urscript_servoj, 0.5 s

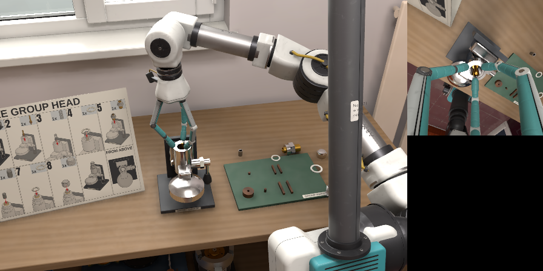R joints 136 -7 -94 53 -63 104 -28, 571 183 185, -3 -7 -100, 0 -100 7, 28, tips 0 -20 200, 18 10 200, -18 10 200. Torso joints 140. Base. Camera -351 365 928, 76 -20 -61, -27 -96 -2
servoj([2.3678, -0.1270, -1.6493, 0.9300, -1.1040, 1.8205, -0.4917])
rq_move(214)
set_thumb([0.000, -0.020, 0.200])
set_index([0.018, 0.010, 0.200])
set_middle([-0.018, 0.010, 0.200])
set_torso([0.140])
set_base([0.000, 0.000, 0.0000])

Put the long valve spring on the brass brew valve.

servoj([2.3919, -0.1417, -1.6397, 0.8825, -1.0943, 1.8543, -0.5142])
set_index([0.017, 0.010, 0.200])
set_base([0.000, 0.000, -0.0002])
